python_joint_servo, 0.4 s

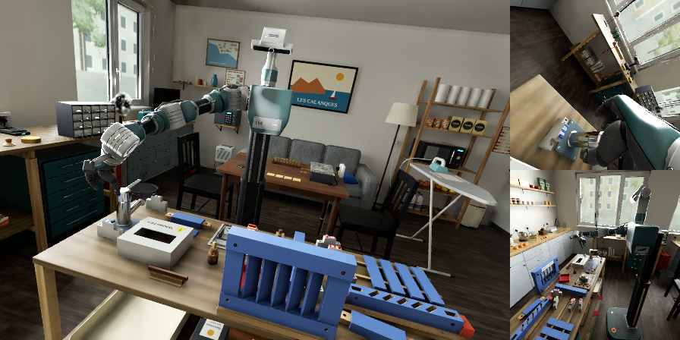R joints 67 40 -62 41 35 -108 91, 560 -490 187, -33 8 -94, -24 -97 0, 43, tips 15 7 124, 15 87 125, 6 43 74, -10 40 66, -22 39 59. Torso joints 865. Base. Camera 1298 -55 546, -96 4 -29, -1 99 14
arm.servo_j([1.166, 0.694, -1.090, 0.723, 0.614, -1.893, 1.596])
arm.gripper.move(0.043)
arm.move_thumb(0.015, 0.007, 0.124)
arm.move_index(0.015, 0.087, 0.125)
arm.move_middle(0.006, 0.043, 0.074)
arm.move_ring(-0.010, 0.040, 0.066)
arm.move_little(-0.022, 0.039, 0.059)
torso.move(0.865)
base.move(0.000, 0.000, 0.000)

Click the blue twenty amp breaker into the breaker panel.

arm.servo_j([1.169, 0.701, -1.091, 0.739, 0.618, -1.903, 1.598])
arm.move_little(-0.021, 0.039, 0.059)
torso.move(0.826)
